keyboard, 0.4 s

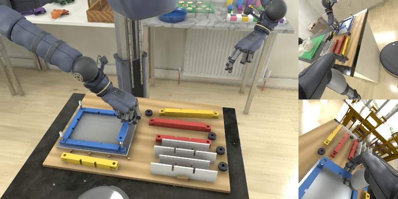R -82 551 588, 0 100 1, 99 0 -17, 14, tips 15 31 124, 24 60 125, 6 61 125, -10 42 56, -20 38 54. L 348 489 830, 0 100 0, 86 0 52, 96, tips 15 12 123, 24 -105 124, 6 -106 125, -10 -40 67, -21 -39 60. Base. Camera 635, -1 62 78, 100 2 0

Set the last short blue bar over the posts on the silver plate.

R> f5 x14
